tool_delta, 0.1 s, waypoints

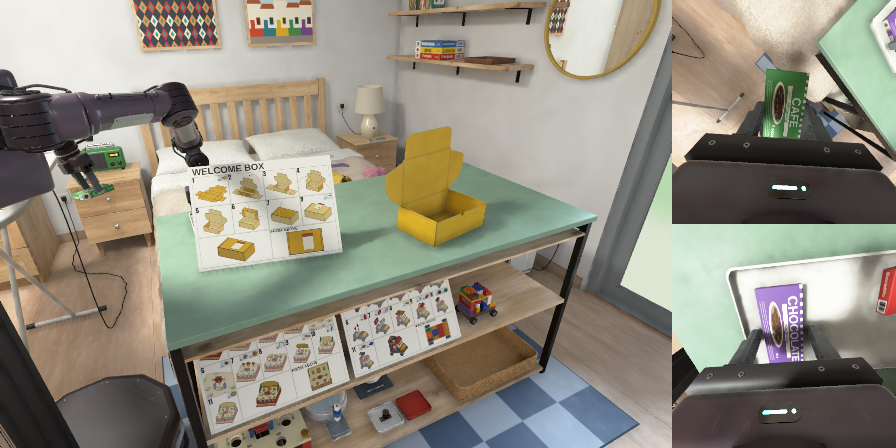R -469 591 1229, 0 100 0, 91 0 42, 70. L -830 464 1206, 21 97 12, 89 -15 -42, 55. Base. Camera 613, -1 45 89, 100 2 0

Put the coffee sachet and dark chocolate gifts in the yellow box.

R500500500500500500475 L500499500500500500491 B500500500
